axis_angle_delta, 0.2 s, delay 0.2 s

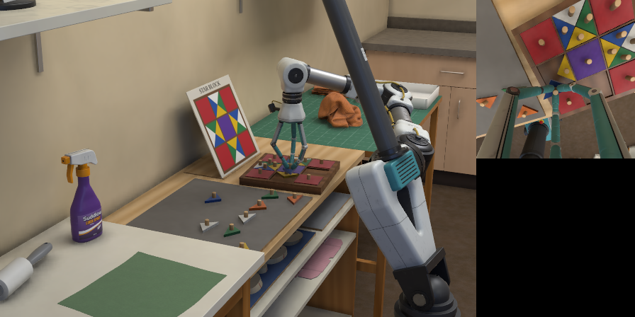R 558 -277 832, 0 1 -100, -66 -75 -1, 7, tips 0 -10 198, 8 5 198, -9 5 198. Base. Camera -508 1644 1590, 52 -79 -32, -84 -55 0

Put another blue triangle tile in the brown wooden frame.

position: 0.3 -1.4 -2.2; rotation: -0.97 -0.22 0.07 0.4; gripper: 0.0; thumb: 0.0 0.9 -0.3; index: -1.6 -0.8 -0.7; middle: 1.6 -0.9 -0.6
base: 0.0 0.0 0.0
